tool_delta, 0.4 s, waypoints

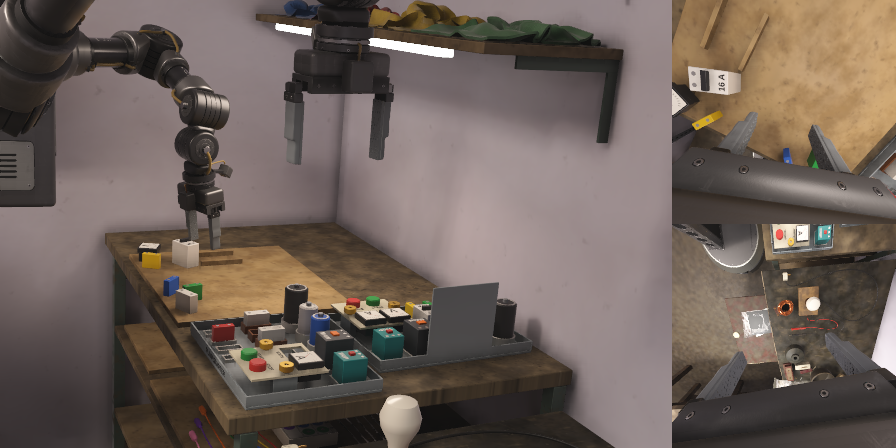R 13 179 1054, 0 100 0, 84 0 54, 110. L -252 520 1816, 9 99 9, 68 1 -73, 72. Camera 628, 2 25 97, 100 -7 0

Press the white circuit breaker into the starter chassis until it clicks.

R500500500 L531382505501505489500
